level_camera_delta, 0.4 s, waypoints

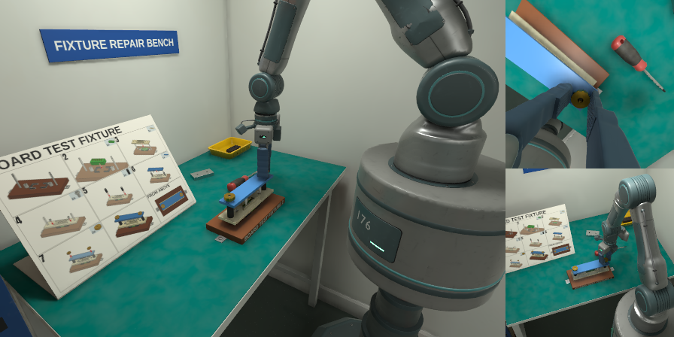R 35 374 780, -1 100 0, 16 0 99, 30. Base. Camera 483, 0 43 90, 100 0 0

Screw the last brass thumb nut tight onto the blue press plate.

R495500502500484500513 B500500500
